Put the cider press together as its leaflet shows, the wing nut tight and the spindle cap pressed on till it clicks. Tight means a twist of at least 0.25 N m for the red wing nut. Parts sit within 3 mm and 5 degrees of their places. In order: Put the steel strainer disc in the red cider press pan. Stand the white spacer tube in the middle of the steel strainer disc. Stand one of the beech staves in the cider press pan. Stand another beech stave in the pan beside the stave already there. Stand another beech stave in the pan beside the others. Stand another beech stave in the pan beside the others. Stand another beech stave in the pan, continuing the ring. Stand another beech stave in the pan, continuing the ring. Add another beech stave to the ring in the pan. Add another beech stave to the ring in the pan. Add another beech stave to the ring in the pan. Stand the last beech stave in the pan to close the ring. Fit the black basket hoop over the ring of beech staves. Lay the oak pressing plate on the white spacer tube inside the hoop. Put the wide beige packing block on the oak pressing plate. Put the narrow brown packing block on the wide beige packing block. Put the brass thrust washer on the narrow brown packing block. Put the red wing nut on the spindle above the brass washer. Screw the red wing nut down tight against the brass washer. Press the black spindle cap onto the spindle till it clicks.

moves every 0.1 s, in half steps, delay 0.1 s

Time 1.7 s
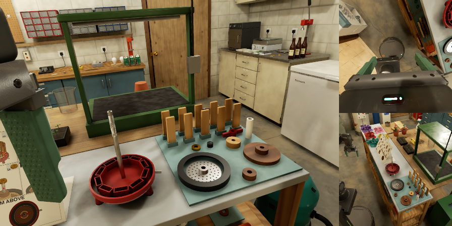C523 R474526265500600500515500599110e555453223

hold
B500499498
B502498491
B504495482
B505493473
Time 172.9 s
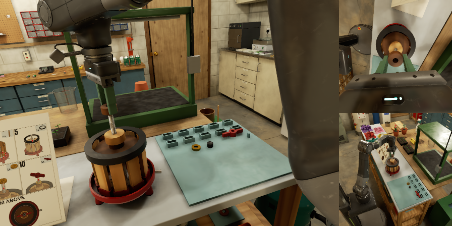C523 R457548375500600500439500579041e522463313

hold
R503520500
R503542500
R503556500
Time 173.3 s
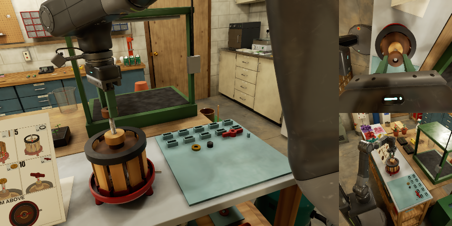C523 R457551375500600500439500579041e521464314

R503558500
R504548498
R504530498500500500515
R503514500
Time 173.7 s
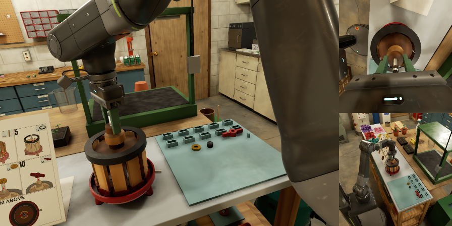C523 R457563375500600500439500579041e518466316

hold
hold
hold
R502498497
hold
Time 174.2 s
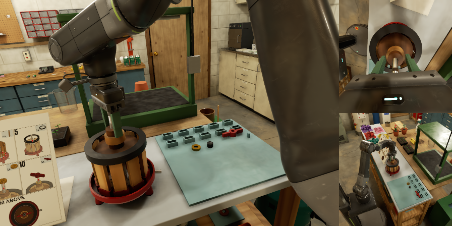C523 R457564375500600500439500579056e517466316

hold
hold
R524488515
R546480532
R565486546502496501500
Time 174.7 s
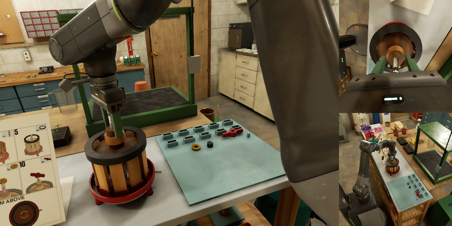C523 R458563376500600500439500579056e518466317

R578502553500494500503
R579526554500490500500
R575546554500488500500
R573556550500486500500
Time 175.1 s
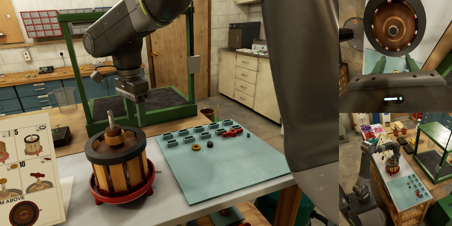C523 R474564387500600500435500576057e524465321

R574556548500486500500
R574556548501486498500
R573556550503486500500
R573556550502486501500
